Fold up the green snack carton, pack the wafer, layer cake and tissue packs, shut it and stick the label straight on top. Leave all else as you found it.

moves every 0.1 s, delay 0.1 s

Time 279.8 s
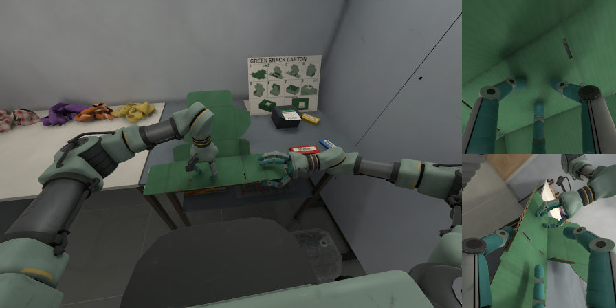C546 R529611347403523504492452587090t500446647i546526646m454526647e628569296 L477620349500600500401500486045t500531647i527484647m474485647e415568316 E492546

R471498530501485500500 Li506495503
R459498516501481500500t500502500 Lt500502501
R450497504501484500500 Li506495503
R448497496
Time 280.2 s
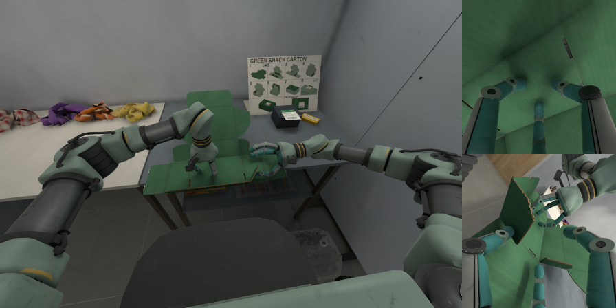C546 R519610354403522489479451585089t500447647i546526646m454526647e616571309 L476620348500600500401500486046t500531647i527484647m473485647e414568315 E492546

R450496493
R460496493t500508500i492496500m507496500 Lt500501500i505496502
Rt500506500m508496500 Lm494496502
R487498498t500519497i475486495m525487495
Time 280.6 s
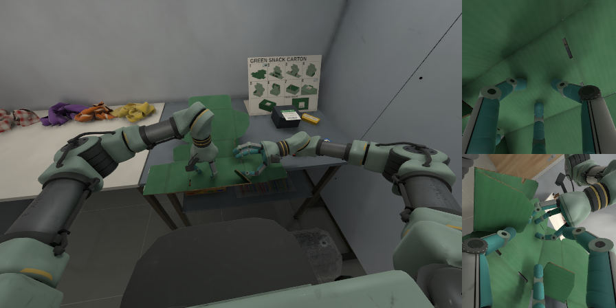C546 R506610352404522486476451584078t500453647i540524646m459523647e610572314 L477620348500600500401500486046t500531647i527484647m473484647e415568315 E492546

Rt500531491i462478485m539479485
R509500501t500534488i462477480m539479480 Lm495497502
R529501504t500517495i482489492m519490492 Lt500500501i504496502
R546502506t500496503i505503505m495503505
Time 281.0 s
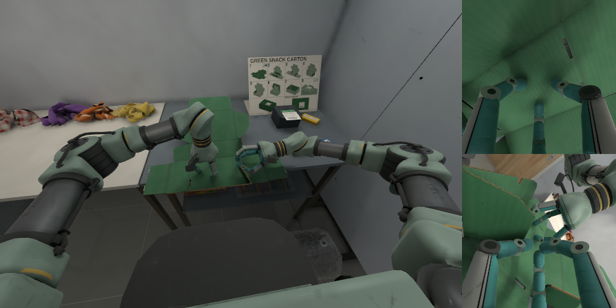C546 R507610353404522486476451584000t500487636i506501633m494502633e611572314 L477620348501600500401501486046t500531647i527484647m473484647e415568315 E492546

R554502507t500484508i515511511m485511511 Li504497502
R546501505t500477508i524515511m476515511 Lt500499500
R530502503t500472506i524514507m476514507 Lt500500499m496498502
Rt500472504m484509503 Li503497502
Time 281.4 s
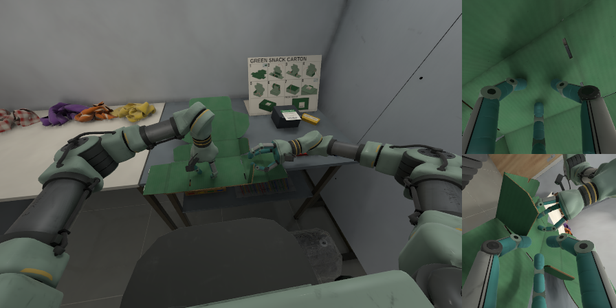C546 R522610355403522487477451584045t500472644i527516646m473516646e616571309 L477620348500600500401500486046t500531647i527485647m473484647e415568315 E492546

Rt500475502 Lt500499500
Rt500482500 Lm496498501
R496502496 Lm495498501
Rt500489500 Li501496501
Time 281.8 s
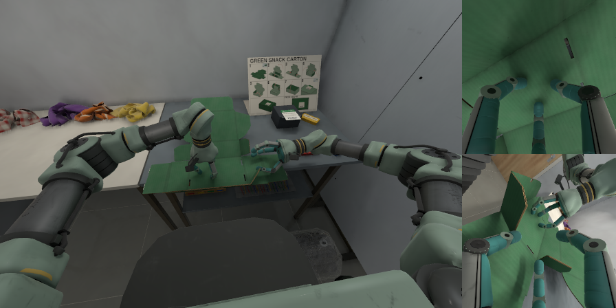C546 R524610356404522486477451584066t500458643i535520646m465520646e616571309 L477620348501600500401501486045t500530647i528485647m474484647e414568315 E492546

Li500496501
Rt500491502
Rt500492503
R502501501500501500500 Li499496502m495499502
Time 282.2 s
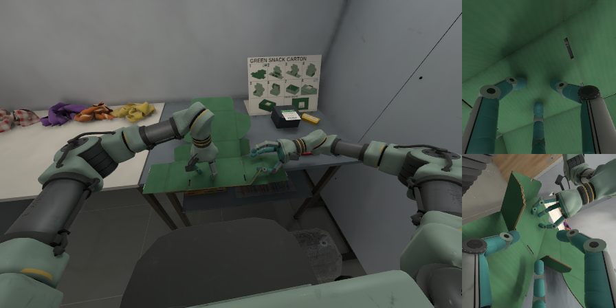C546 R524610355404522486476451584066t500458643i536520646m465520646e616570309 L476620348500600500401500486046t500530647i528485647m474484646e414568315 E492546

R511500508500503500500t500493503 Lt500501500i498496502
R522499510t500493503 Lm495500502
R530498508500503500500t500497502 Li498496501
R528498503t500505501 Li498496501
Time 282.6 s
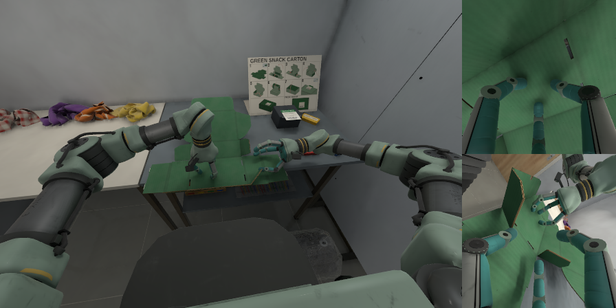C546 R529610358403522488478451584071t500451647i536520646m465520646e618570308 L477620348501600500401501486046t500530647i528485647m473484647e415568315 E492546

Rt500507500 Li497495501
Lm496500501
Rt500503499 Lm496501501
R500499500 Li496495501
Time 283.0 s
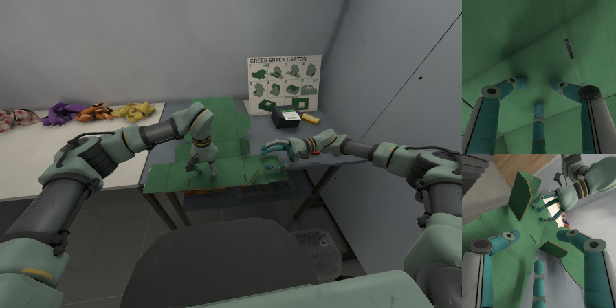C546 R534610358403522489479451585066t500458647i536520646m465520646e619570306 L477620348501600500401501486046t500530647i527485647m473484647e414568315 E492546

hold
Rm501500500 Lm497501501
R499495488500504500500t500509500i492496500m508495500e511493489 Li496495500
R499488470500510500500t500504499i495497499m505497499
R492488456500512500500t500514496i482489494m518489494 Lt500499500i495495500m497502501
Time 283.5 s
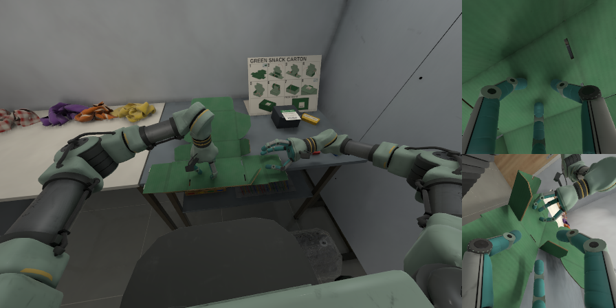C546 R534609357403522490480451585058t500463646i532519646m469518646e622568303 L477620348501600500401501486046t500530647i527485647m473484647e415568315 E492546

R481494452t500504500i496498500m504498500
R467499466i499499502
R456498488500500500500i504502503
R455495503500498500500t500510497i487492495m513492495 Li497497501
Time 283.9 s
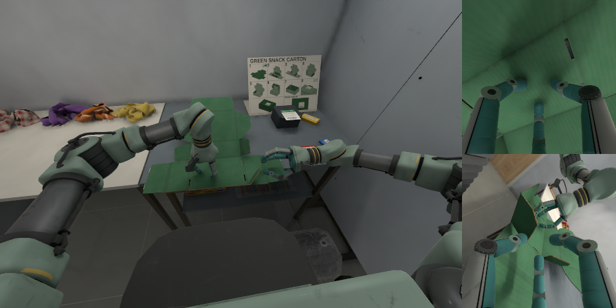C546 R528608345403522500488451586044t500468646i526515646m475515646e627567297 L477620348500600500401500486045t500530647i525484646m473484646e414568316 E492546

R458494508500496500500t500502500i499500500m499500500
R463495503500494500500t500503500i495497499m505497499 Lm498502502
R465497498500491500500t500495503i507504503m493504503
R467499493500489500500 Li498498501m498503502
